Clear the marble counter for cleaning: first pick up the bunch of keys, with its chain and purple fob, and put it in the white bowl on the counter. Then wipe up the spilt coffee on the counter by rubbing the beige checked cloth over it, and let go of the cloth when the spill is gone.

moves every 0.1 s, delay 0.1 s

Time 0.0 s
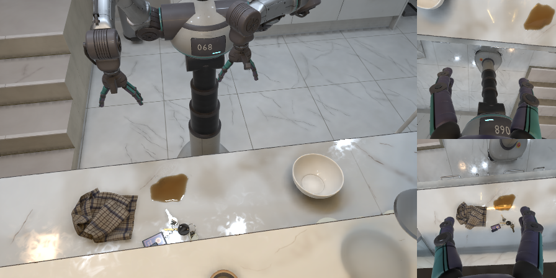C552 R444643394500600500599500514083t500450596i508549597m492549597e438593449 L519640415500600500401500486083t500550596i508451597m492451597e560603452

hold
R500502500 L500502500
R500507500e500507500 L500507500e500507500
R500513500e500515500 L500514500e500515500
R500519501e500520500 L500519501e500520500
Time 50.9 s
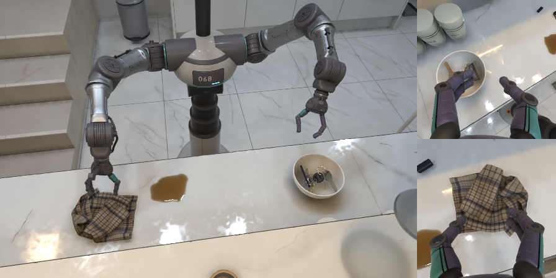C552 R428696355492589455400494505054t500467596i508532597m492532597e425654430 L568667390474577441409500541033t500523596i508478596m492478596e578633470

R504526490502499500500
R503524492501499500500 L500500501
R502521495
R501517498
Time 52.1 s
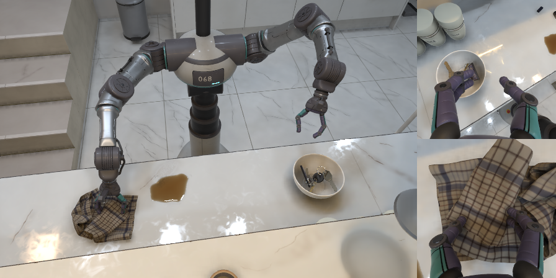C552 R429711352492589456400494504054t500467596i508532597m492532597e430664426 L568667390474577442409500541033t500523596i508478596m492478596e578633471

Rt500501500i500498500m500499500
Rt500505500i500495500m500496500
R500501500i500495500
R500502500i500495500m500496500
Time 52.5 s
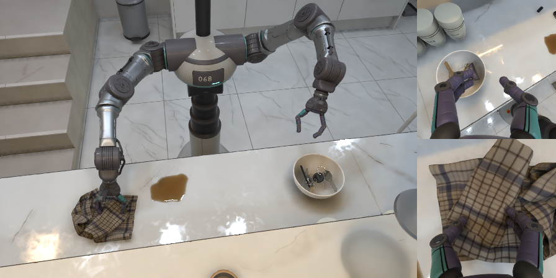C552 R429711352492589456400494504048t500470596i508529597m492529597e430664426 L568667390474577442409500541033t500523596i508478596m492478596e578633471

R500502501t500502500i500495500m500495500
Rt500502500i500495500m500495500
R499501500t500503500i500495500m500495500
Rt500505500i500495500m500495500
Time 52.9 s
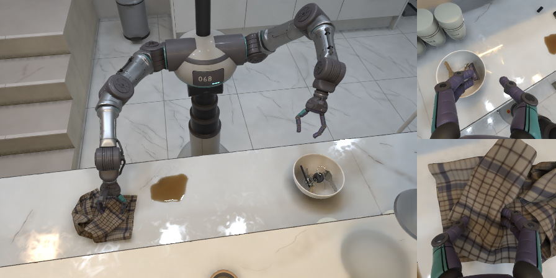C552 R429712352493589456400494504041t500472596i508523597m492524597e430665426 L568667390474577441409500541033t500523596i508478596m492478596e578633471

R500502500t500505500i500495500m500495500
Rt500505500i500495500m500495500
Rt500505500i500495500m500494500
Ri500495500m500494500
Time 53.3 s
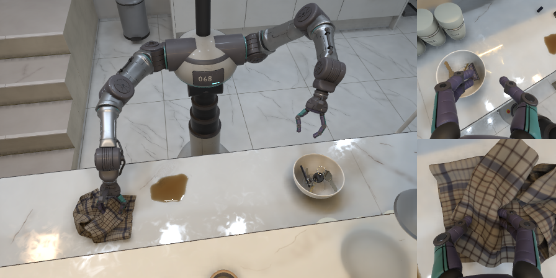C552 R429712352493589456400494504031t500476596i508518597m492519597e430665426 L568667390474577441409500541033t500523596i508478596m492478596e578633471

Rt500505501i500495500m500494500
Ri500495500m500494500
Rt500505500i500495500m500494500
Rt500505500i500495500m500494500
